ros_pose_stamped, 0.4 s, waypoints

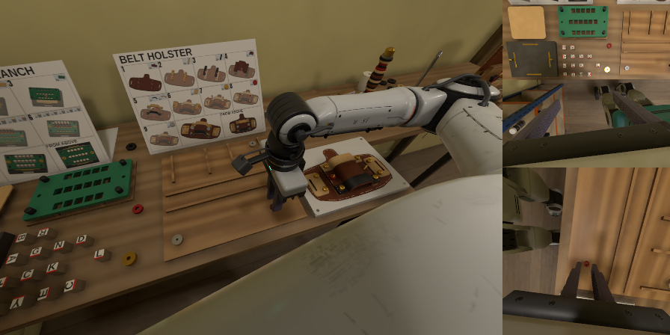R 321 -185 38, 0 0 -100, 99 -13 0, 25. L 300 309 314, 0 0 -100, 0 -100 0, 128. Base. Head -25 52. Camera 138 -32 473, 56 -26 -79, -43 -90 0
right_pose: {position: {x: 0.3209, y: -0.1852, z: 0.0379}, orientation: {x: 0.752, y: 0.660, z: -0.002, w: 0.000}}
right_gripper: {position: 0.0247}
left_pose: {position: {x: 0.2999, y: 0.3094, z: 0.3144}, orientation: {x: 1.000, y: 0.001, z: 0.001, w: 0.000}}
left_gripper: {position: 0.1280}
base: {forward: 0.0000, left: 0.0000, turn_left: 0.000}
head: {pan: -0.443, tilt: 0.906}

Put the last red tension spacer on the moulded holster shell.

right_pose: {position: {x: 0.3213, y: -0.1844, z: 0.0158}, orientation: {x: 0.752, y: 0.660, z: -0.002, w: 0.000}}
left_pose: {position: {x: 0.2999, y: 0.3094, z: 0.3143}, orientation: {x: 1.000, y: 0.001, z: 0.000, w: 0.000}}
base: {forward: 0.0001, left: 0.0000, turn_left: 0.000}
head: {pan: -0.441, tilt: 0.904}
